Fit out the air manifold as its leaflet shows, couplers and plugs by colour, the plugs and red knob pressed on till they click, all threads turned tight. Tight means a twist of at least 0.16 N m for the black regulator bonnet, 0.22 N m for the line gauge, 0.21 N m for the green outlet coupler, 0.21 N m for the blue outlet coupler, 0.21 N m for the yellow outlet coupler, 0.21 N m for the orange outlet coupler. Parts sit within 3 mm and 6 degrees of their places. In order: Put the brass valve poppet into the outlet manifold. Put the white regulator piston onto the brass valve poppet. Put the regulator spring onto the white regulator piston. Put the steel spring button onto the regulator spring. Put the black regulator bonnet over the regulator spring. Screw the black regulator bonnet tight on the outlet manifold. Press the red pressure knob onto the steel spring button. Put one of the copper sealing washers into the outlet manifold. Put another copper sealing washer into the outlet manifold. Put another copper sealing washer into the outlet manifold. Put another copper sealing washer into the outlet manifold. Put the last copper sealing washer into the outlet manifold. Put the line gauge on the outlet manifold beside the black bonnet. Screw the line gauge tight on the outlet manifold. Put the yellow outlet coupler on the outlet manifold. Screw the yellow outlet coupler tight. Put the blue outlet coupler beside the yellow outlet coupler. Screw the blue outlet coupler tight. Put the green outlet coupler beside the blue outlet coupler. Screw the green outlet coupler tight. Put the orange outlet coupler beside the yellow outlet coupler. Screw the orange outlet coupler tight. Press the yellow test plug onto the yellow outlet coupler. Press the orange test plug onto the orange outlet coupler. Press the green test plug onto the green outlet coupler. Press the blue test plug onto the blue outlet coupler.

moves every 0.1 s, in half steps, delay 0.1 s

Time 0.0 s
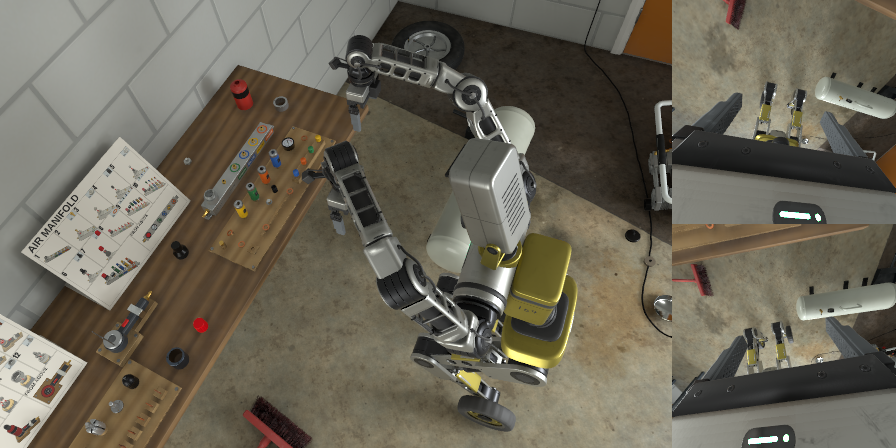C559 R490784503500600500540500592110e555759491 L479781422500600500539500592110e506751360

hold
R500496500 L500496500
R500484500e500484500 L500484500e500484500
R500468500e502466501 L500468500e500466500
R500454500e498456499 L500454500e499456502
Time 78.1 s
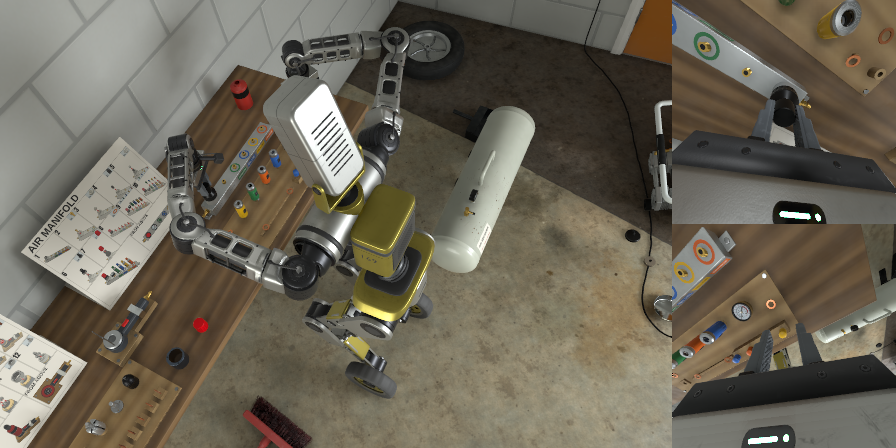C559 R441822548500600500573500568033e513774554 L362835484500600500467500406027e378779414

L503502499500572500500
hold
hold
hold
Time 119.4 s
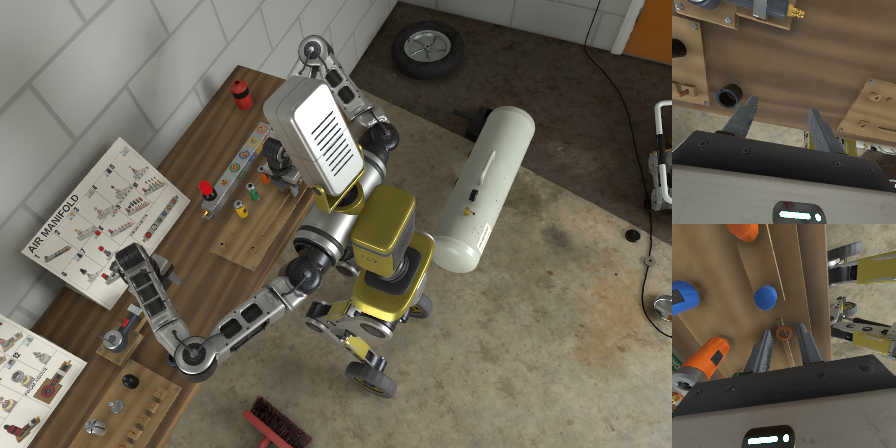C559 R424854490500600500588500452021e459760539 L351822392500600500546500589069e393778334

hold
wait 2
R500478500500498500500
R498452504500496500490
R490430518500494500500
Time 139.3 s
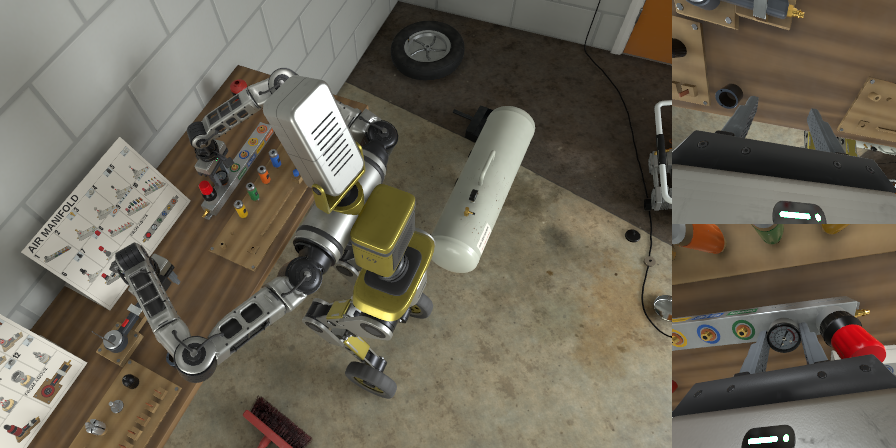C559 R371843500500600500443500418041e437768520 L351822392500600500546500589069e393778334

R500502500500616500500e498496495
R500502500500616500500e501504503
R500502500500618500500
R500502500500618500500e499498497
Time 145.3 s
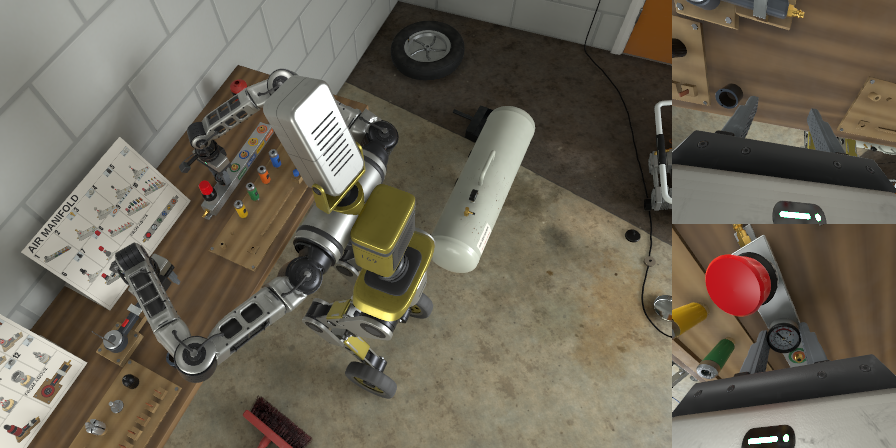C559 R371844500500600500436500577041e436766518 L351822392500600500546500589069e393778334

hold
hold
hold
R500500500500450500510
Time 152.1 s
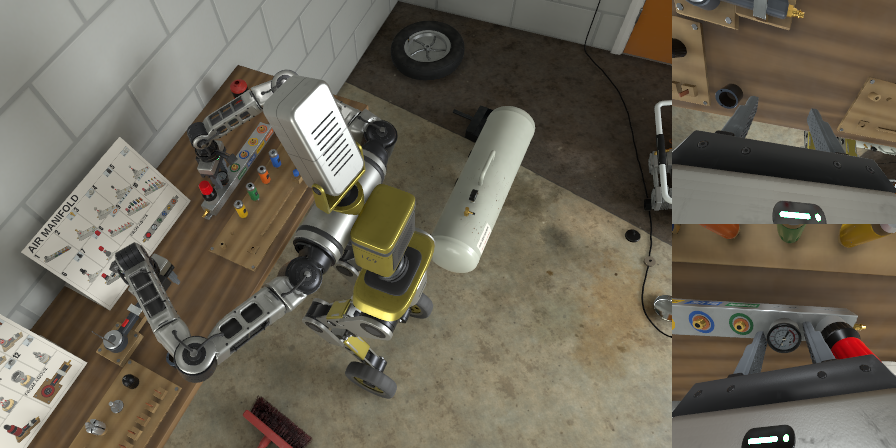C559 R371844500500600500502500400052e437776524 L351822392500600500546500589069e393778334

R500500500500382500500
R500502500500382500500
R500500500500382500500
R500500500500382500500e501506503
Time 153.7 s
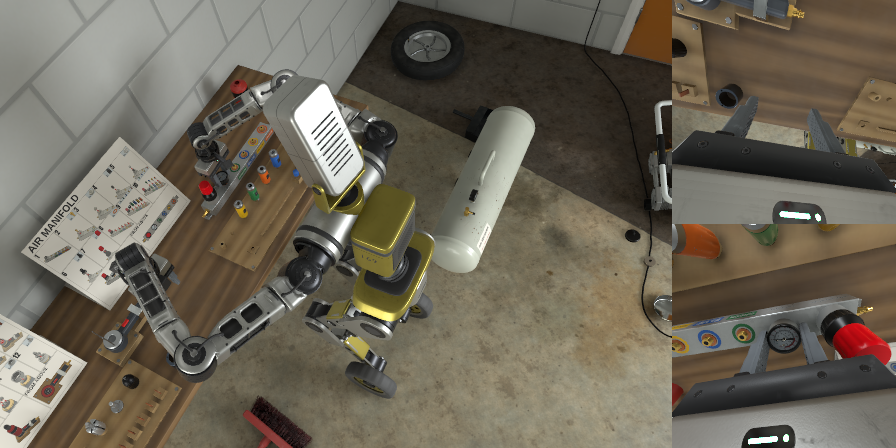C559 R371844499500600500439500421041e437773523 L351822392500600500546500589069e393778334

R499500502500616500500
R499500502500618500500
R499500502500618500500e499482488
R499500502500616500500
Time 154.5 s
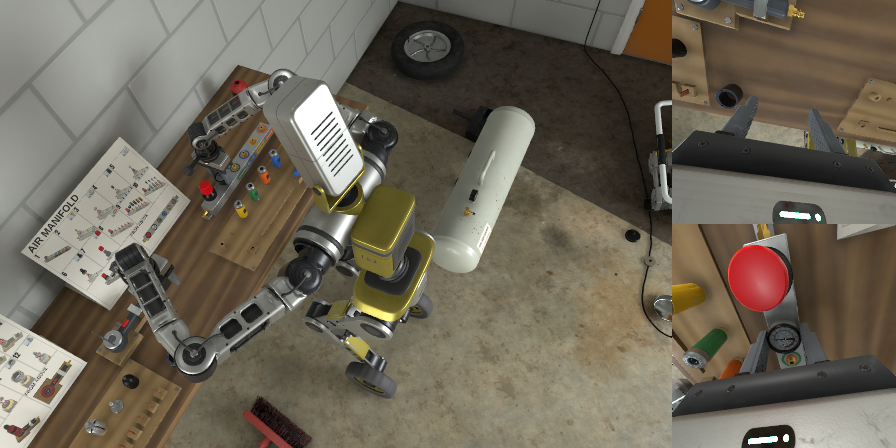C559 R370844499500600500411500546041e437769520 L351822392500600500546500589069e393778334

hold
hold
R502500501500534500500
R502500501500562500500
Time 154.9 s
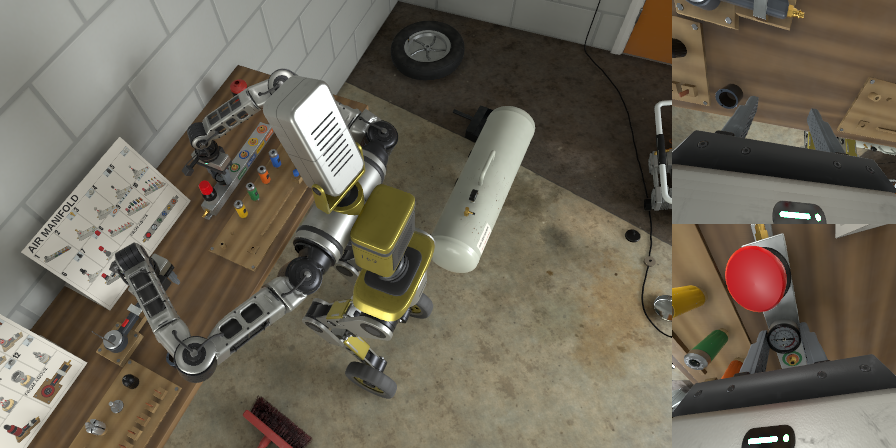C559 R370844499500600500416500554041e436768519 L351822392500600500546500589069e393778334

R502500501500548500500
hold
hold
hold
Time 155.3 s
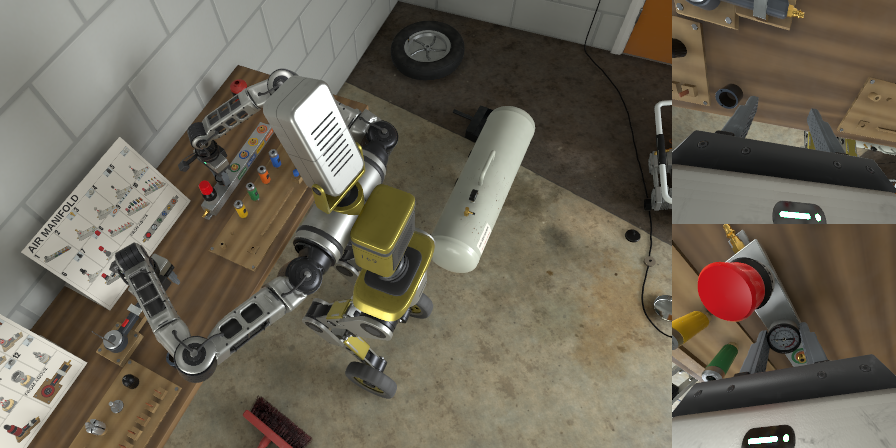C559 R370844499500600500427500569041e437767519 L351822392500600500546500589069e393778334

R502500501500506500510
hold
hold
hold
hold
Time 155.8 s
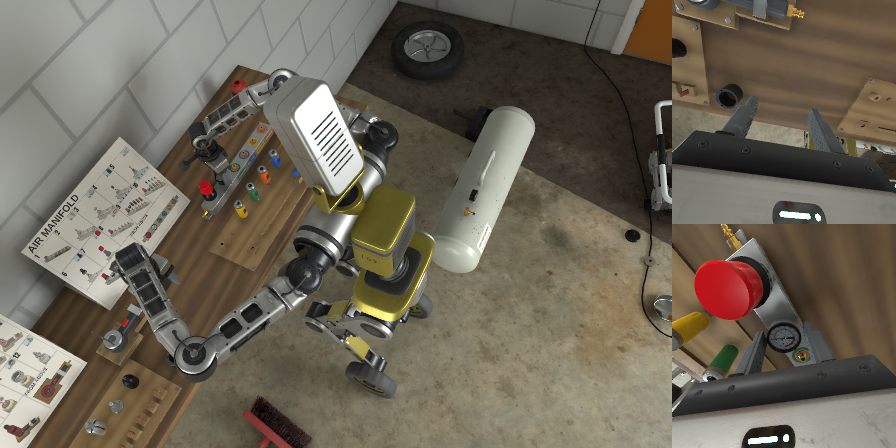C559 R371844500500600500429500570051e437767519 L351822392500600500546500589069e393778334

hold
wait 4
R501492498
R501480498
R501462498
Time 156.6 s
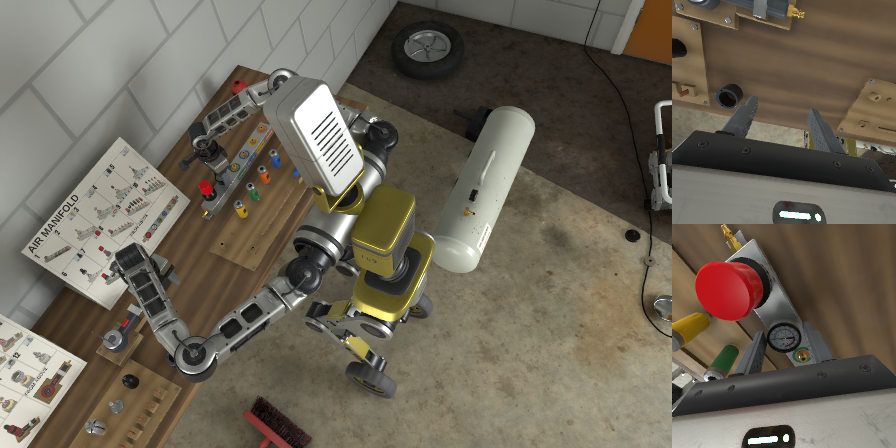C559 R371843499500600500429500571051e437766519 L351822392500600500546500589069e393778334

R502450496500496500491
R508446486500468500500
R516448475501434498500
R522456464501408498500
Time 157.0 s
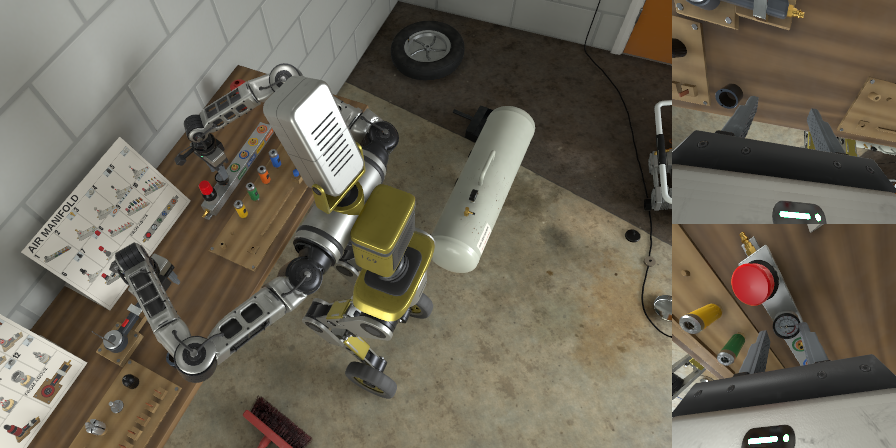C559 R372833497500600500418500558042e439761519 L351822392500600500546500589069e393778334

R526466455500394500500
R531478451500388500500
R533486447500388500500
R531496446500388500500e502498501
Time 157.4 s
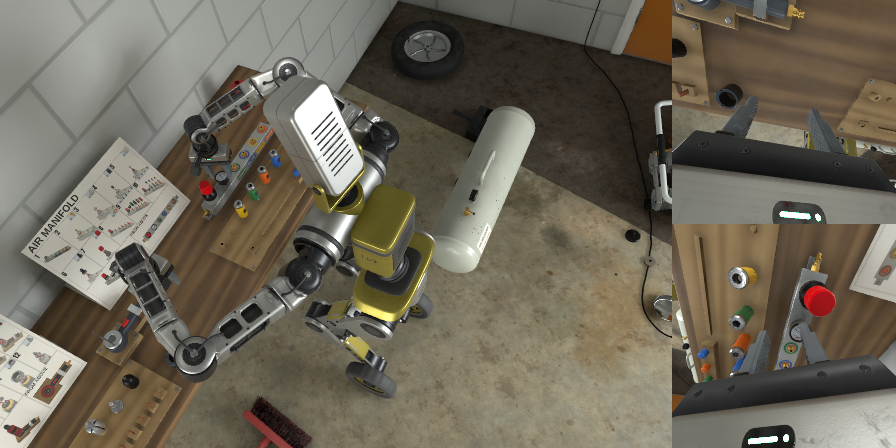C559 R378826487500600500402500482042e441759520 L351822392500600500546500589069e393778334

R531504446500388500500e498502499
R531512446500386500500e494510499
R531520451499386497500
R523524462499388497500
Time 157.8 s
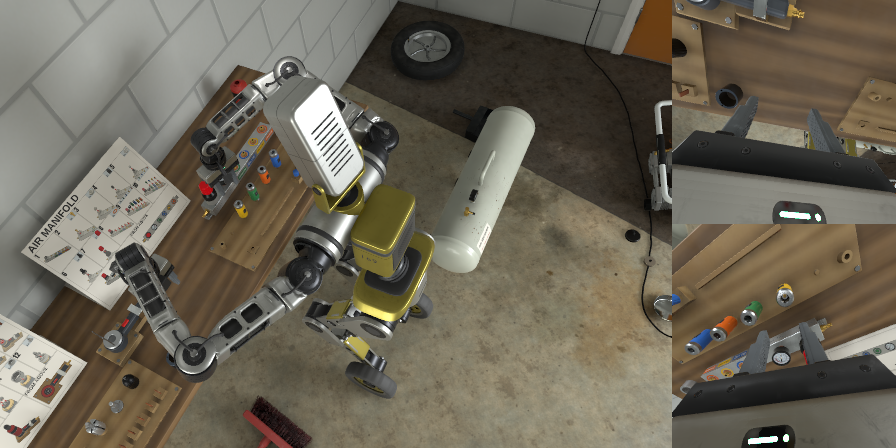C559 R385827476500600500449500414042e440761520 L351822392500600500546500589069e393778334

R516526475500392500500
R509524487499412502500
R503518495500436500500
R501510498500466500500
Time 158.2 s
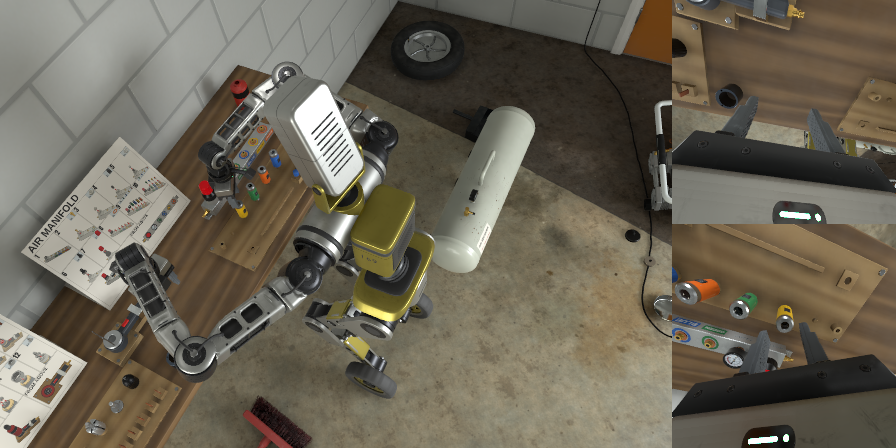C559 R388832471500600500519500402042e438767521 L351822392500600500546500589069e393778334

hold
hold
R500500500498500499500
hold
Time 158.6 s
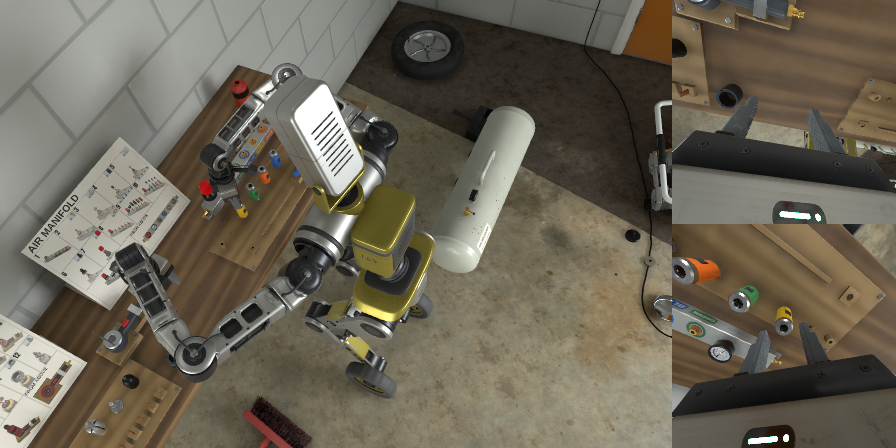C559 R388833471500600500529500404042e438767521 L351822392500600500546500589069e393778334

hold
hold
R500520500
R500540500
R500546500
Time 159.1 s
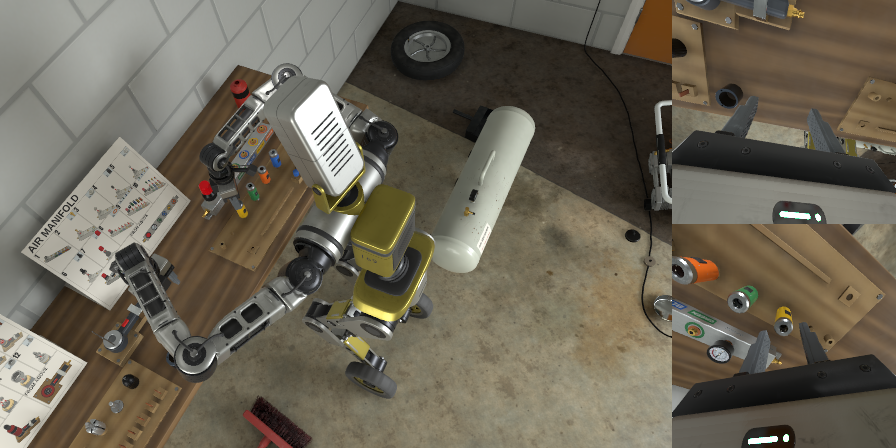C559 R388836470500600500529500404042e437769521 L351822392500600500546500589069e393778334

R498540499
R500524500
hold
hold
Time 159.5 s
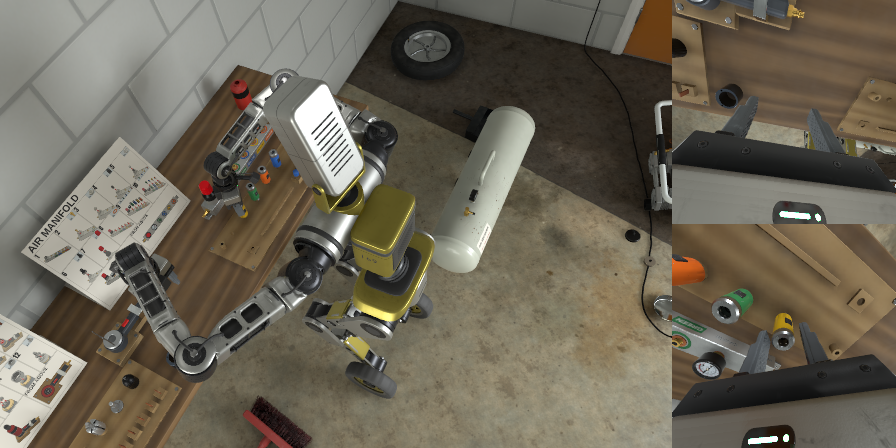C559 R388843471500600500529500404042e436772522 L351822392500600500546500589069e393778334

R500500500500500500460
R500500500500500500460
R500500500500500500472
hold
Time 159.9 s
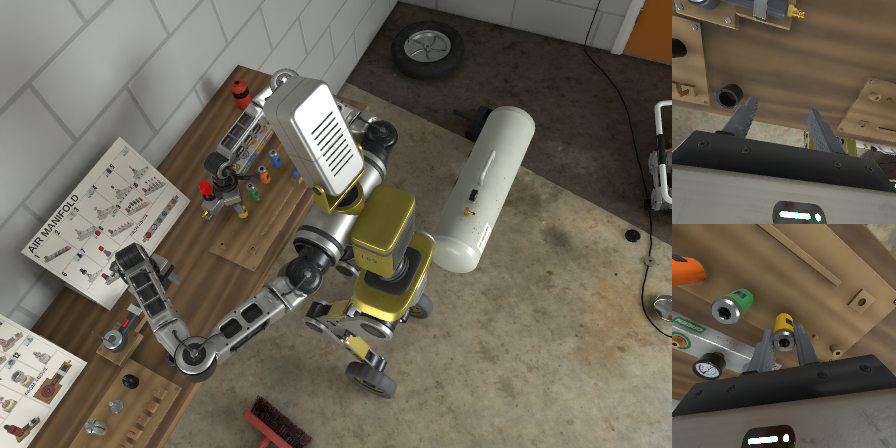C559 R388843471500600500529500404028e436772522 L351822392500600500546500589069e393778334

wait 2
R500478500500474500500
R499452502500448500500
R500424513502430501500e514470508
R501412528502420501500e522466514
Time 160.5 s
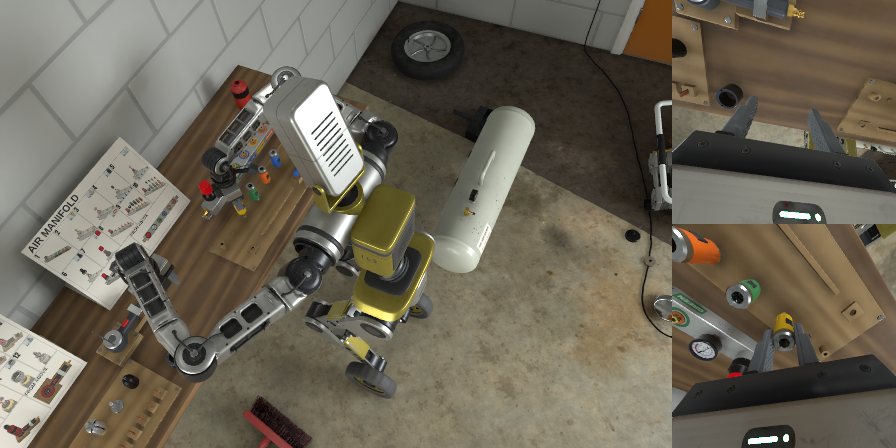C559 R388834472500600500559500419028e438769522 L351822392500600500546500589069e393778334

R502420551500414500500e529478530
R504438577500414500500e536492542
R504458593500414500500
R506474599501412498500
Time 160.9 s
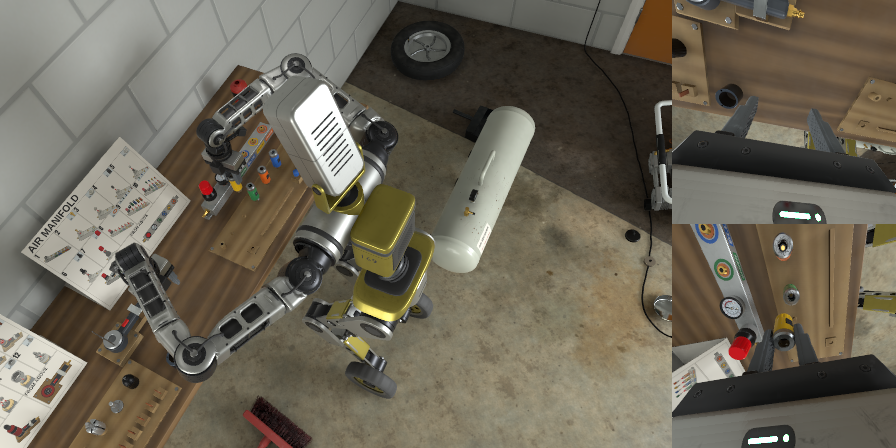C559 R389819487499600500596501470028e446766531 L351822392500600500546500589069e393778334

R505488600501412498500
R504498602500414500500
R506506603500414500500
R506512603500412500500
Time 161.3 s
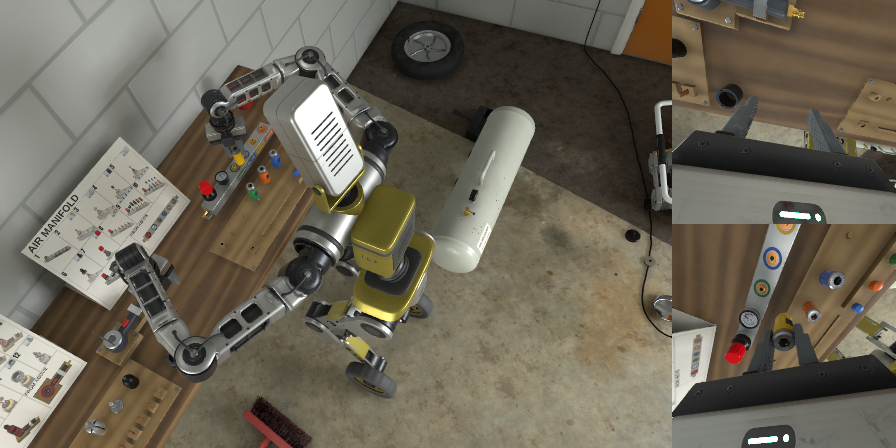C559 R390818509500600499594501535027e455771541 L351822392500600500546500589069e393778334

R504520602502412501500e534518530
R506526599503414499500
R504532593503414499500
R504538582500416500500
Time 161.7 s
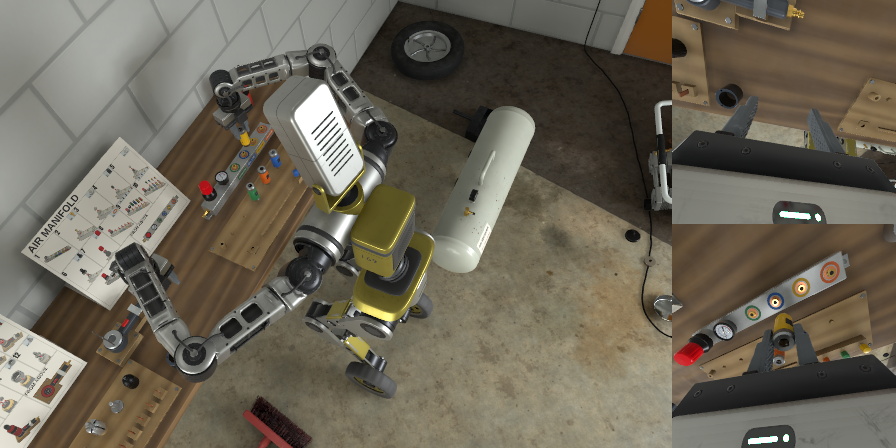C559 R391824531500600500554500584027e461776547 L351822392500600500546500589069e393778334

R504536556500430500500
R502530530502450501500
R501516512502474501500
R500504504500490500500
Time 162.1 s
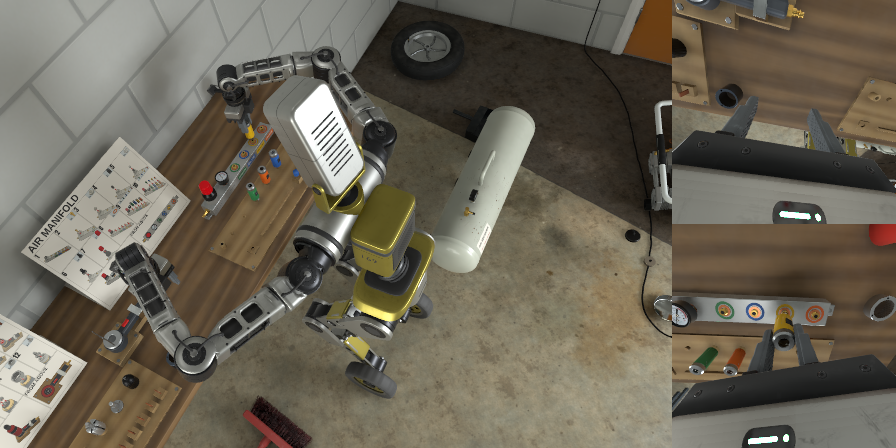C559 R392831539500600500518500598027e463780549 L351822392500600500546500589069e393778334

R500498500
hold
hold
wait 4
R498504499
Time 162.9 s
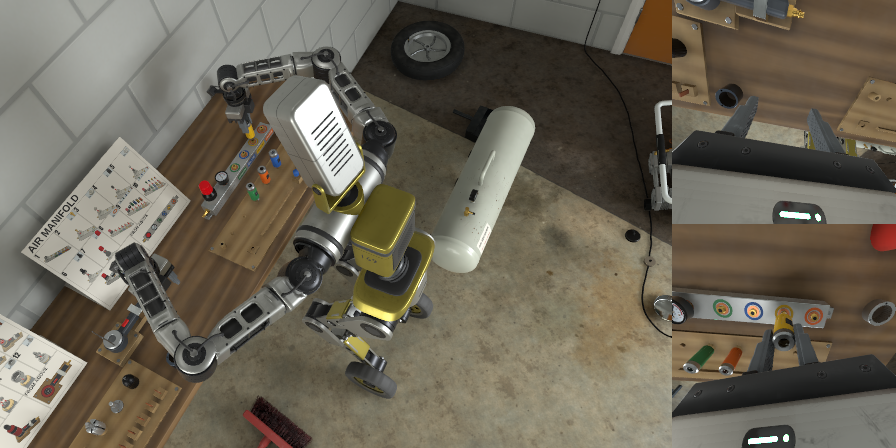C559 R392830539500600500517500599027e463780549 L351822392500600500546500589069e393778334

R498510499
R500514500
R500516500
R500514500
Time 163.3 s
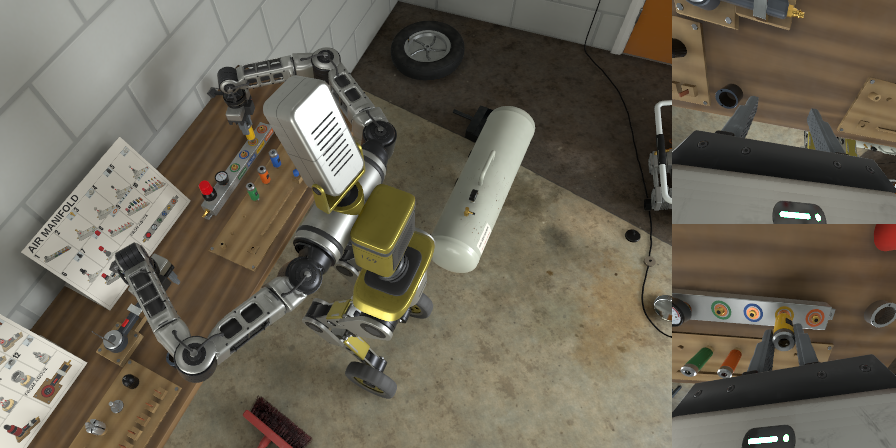C559 R391833539500600500517500599027e463782549 L351822392500600500546500589069e393778334

R500510500
R500506500
hold
hold
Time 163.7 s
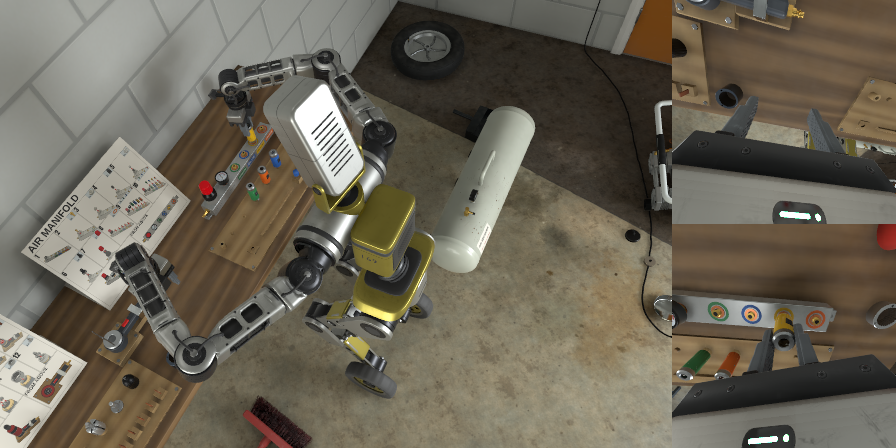C559 R392834539500600500517500599028e463782549 L351822392500600500546500589069e393778334

R500502500500548500500
R500502500500598500500
R500502500500614500500e504492500
R500502500500614500500
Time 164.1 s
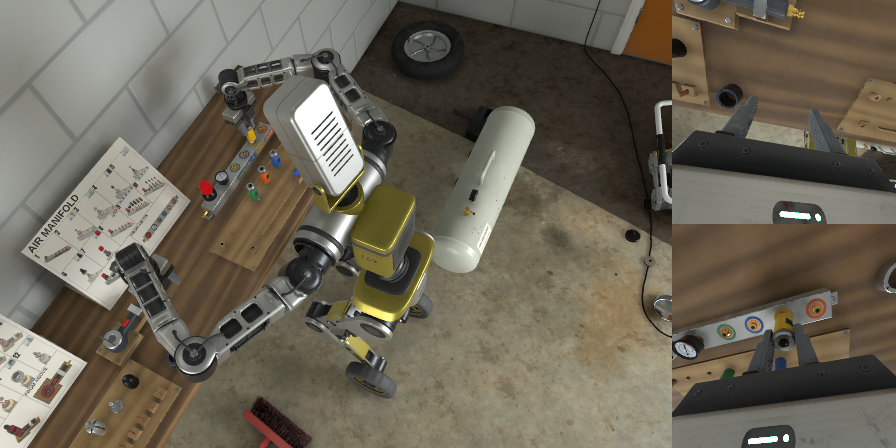C559 R392834539500600500567500574028e463781549 L351822392500600500546500589069e393778334

R498502499500616500500
R498502499500616500500
R500502500500616500500
R500502500500616500500
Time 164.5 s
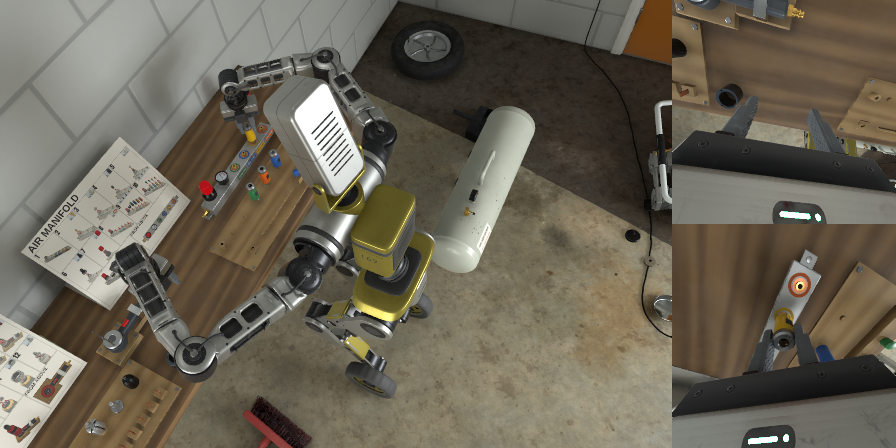C559 R392835539500600500600500496028e463781549 L351822392500600500546500589069e393778334

R500502500500616500500e501490498
R500502500500616500500
R498502499500616500500
R498502499500614500500
